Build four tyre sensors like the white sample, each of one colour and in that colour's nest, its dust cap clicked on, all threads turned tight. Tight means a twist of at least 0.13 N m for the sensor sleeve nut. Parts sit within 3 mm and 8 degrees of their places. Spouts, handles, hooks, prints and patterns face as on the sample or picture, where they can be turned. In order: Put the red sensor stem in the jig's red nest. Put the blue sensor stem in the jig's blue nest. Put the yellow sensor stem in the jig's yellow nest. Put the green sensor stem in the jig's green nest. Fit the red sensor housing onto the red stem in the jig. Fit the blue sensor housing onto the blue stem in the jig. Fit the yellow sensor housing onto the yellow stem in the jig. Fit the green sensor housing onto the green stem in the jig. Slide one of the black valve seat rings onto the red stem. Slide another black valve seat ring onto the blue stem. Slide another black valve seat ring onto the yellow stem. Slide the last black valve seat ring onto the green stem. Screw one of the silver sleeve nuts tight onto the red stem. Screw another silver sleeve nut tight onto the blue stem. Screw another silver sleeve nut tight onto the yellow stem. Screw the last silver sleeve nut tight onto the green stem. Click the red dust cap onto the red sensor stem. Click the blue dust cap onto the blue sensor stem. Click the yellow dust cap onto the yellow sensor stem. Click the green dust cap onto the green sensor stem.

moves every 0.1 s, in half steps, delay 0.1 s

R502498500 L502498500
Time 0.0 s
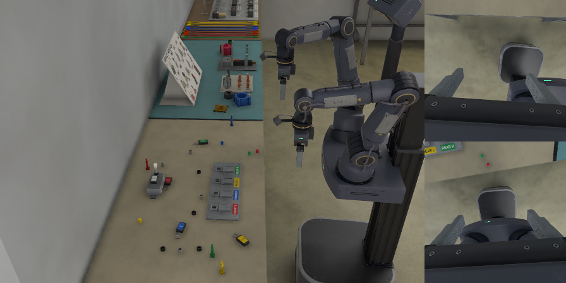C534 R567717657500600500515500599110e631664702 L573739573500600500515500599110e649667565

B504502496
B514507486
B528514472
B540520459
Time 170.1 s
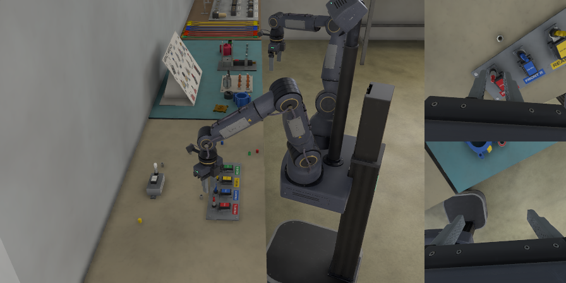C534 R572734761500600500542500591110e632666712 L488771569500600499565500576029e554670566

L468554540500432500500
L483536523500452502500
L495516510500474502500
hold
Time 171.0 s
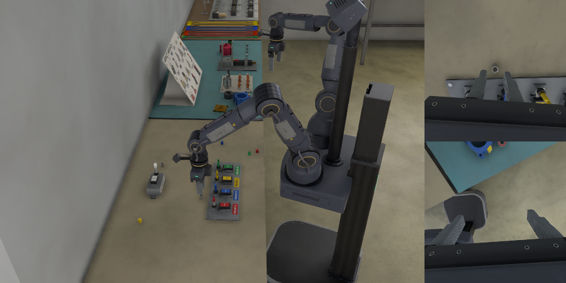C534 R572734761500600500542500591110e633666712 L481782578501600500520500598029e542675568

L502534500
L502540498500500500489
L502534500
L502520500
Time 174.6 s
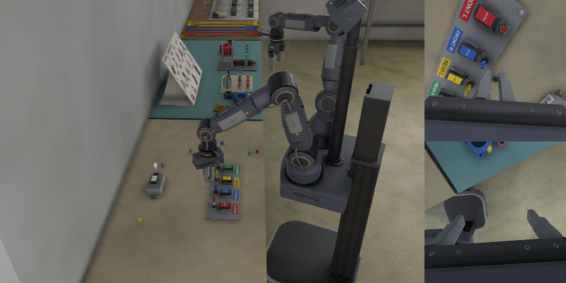C534 R572734761500600500542500591110e633666712 L490771581500600500411500454012e554668573

L524508505500418500500
L520510503500442500500
L512508503500468500500
hold
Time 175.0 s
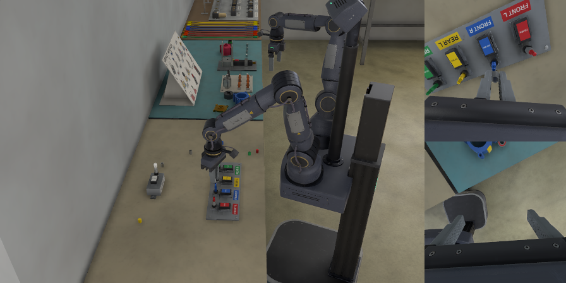C534 R572734761500600500542500591110e632666712 L495772582500600500454500411012e557667573

hold
hold
L502504498
L504512498
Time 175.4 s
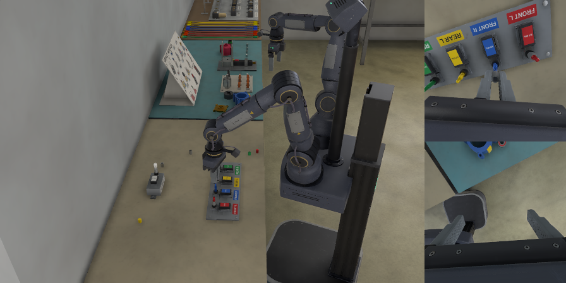C534 R572734761500600500542500591110e632666712 L495773582500600500456500410012e557667573

L504516498
L504516498
L502520498
L502526500e484506499
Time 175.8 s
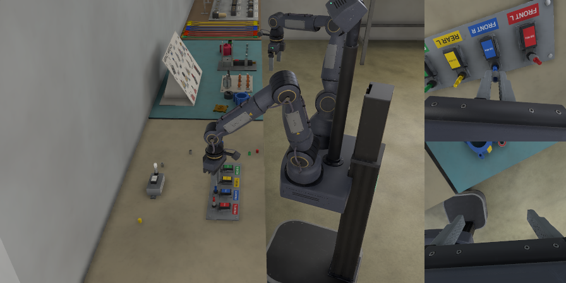C534 R572734761500600500542500591110e632666712 L495776582500600500456500410012e556667574

L502530500
L502528498
L502520500
L502514500500504502500
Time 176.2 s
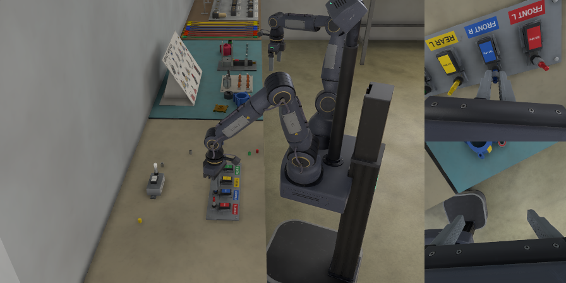C534 R572734761500600500542500591110e633666712 L495782582500600500456500410012e552669574

L502506500500534502500
L502502500500570500500
L502502500500598500500
L502502500500612500500
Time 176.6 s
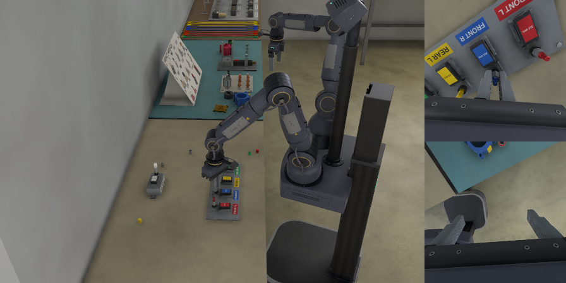C534 R572734761500600500542500591110e633666712 L495783582499600500430500429012e551669574

L502502498500618500500
L502502498500618498500
L502502498500620498500
L502502500500618500500
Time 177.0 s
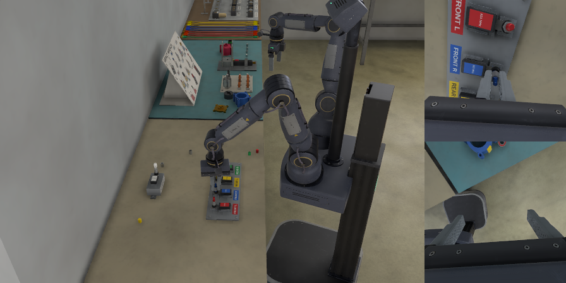C534 R572734761500600500542500591110e632666712 L495783582500600500400500503012e551670572

L502502500500620500500
L502502500500618500500
L502502498500618500500
L504502498500618500500
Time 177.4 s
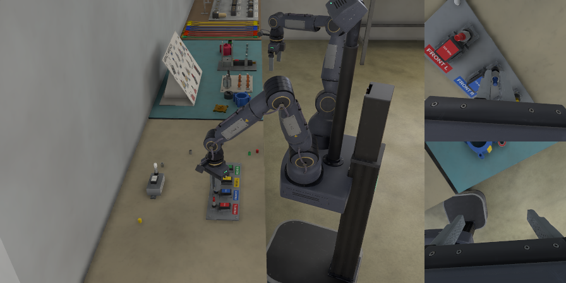C534 R572734761500600500542500591110e632666712 L495783582500600500436500577012e551670570

L504502498500618500500
L504502498500620500500
L504502498500618500500
L504502498498620500500
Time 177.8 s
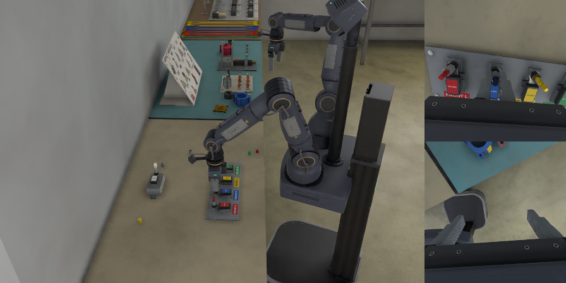C534 R572734761500600500542500591110e632666712 L495783582500600501524499597012e551671568

L502502498498620500500
L502502498498620498500
L502502498500620498500
L504502498500618500500
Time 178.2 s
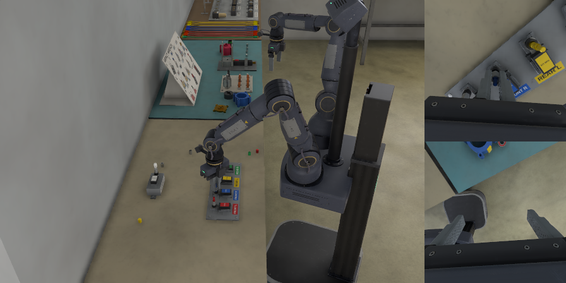C534 R572734761500600500542500591110e632666712 L495783582500600500583500556012e551672567

L504502498500618500500e499506484
L504502498500618500500
L502502498500618500500
L502502498500618500500
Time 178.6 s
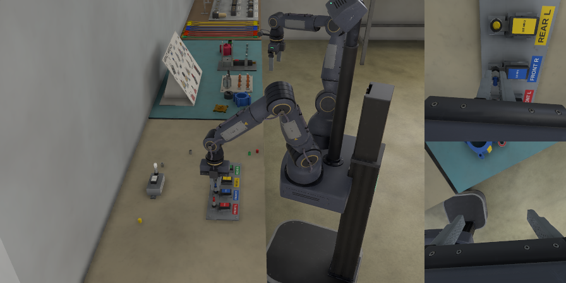C534 R572734761500600500542500591110e632666712 L495783582500600500597500476012e551672564

L502502498498620500500
L502502498500618500500
L502502498500608500500
L502502498500594500500
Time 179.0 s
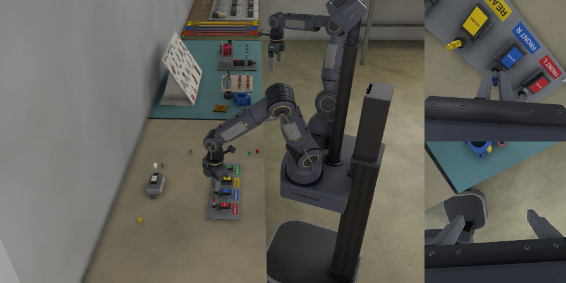C534 R572734761500600500542500591110e632666712 L495783582500600500548500412012e551673562

L502502498500558500500
hold
hold
hold
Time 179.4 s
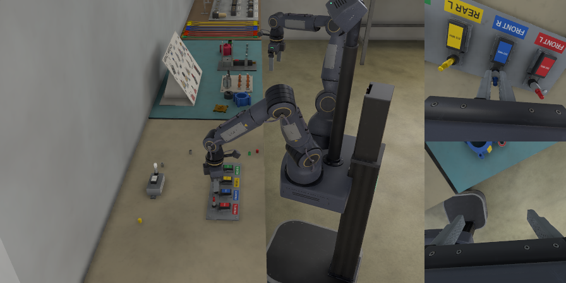C534 R572734761500600500542500591110e632666712 L495783582500600500516500401012e551674561

L502502498500500500510
hold
hold
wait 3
L502498500498482502500
